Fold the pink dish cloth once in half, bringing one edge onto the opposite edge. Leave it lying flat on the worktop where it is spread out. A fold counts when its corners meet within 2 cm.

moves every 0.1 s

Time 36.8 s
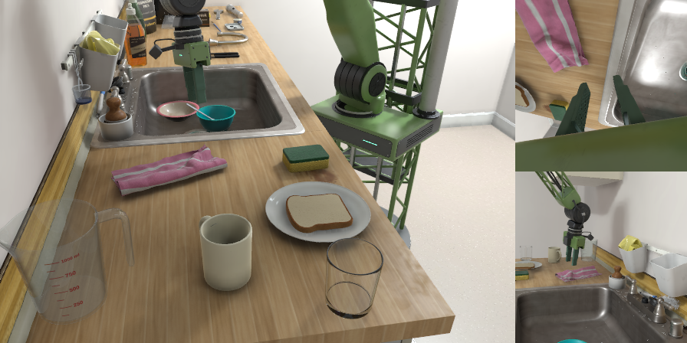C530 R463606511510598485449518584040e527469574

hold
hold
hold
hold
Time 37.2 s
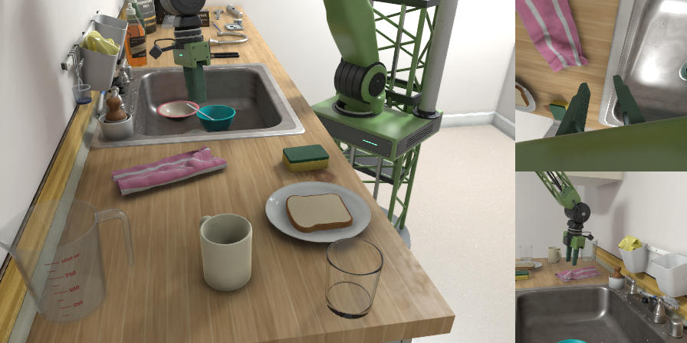C530 R463606511510598485449518584040e527469574

hold
hold
hold
hold
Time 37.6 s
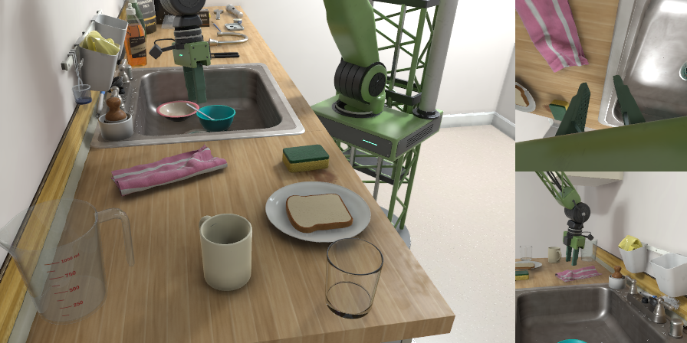C530 R463606511510598485449518584040e527469574

done
